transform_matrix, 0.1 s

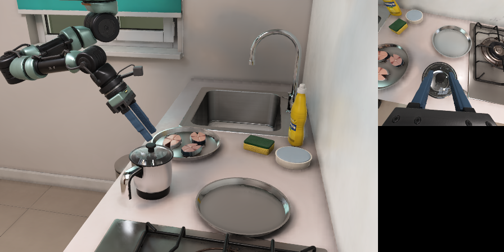R 308 -286 187, 57 6 -82, 10 -99 1, 39. Camera 606 -1124 603, -20 89 -41, 98 22 -1
matrix: 0.812 0.105 0.575 0.308 0.088 -0.994 0.056 -0.286 0.577 0.005 -0.817 0.187; gripper: 0.039

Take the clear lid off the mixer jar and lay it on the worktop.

matrix: 0.811 0.104 0.575 0.308 0.087 -0.995 0.057 -0.287 0.578 0.004 -0.816 0.181
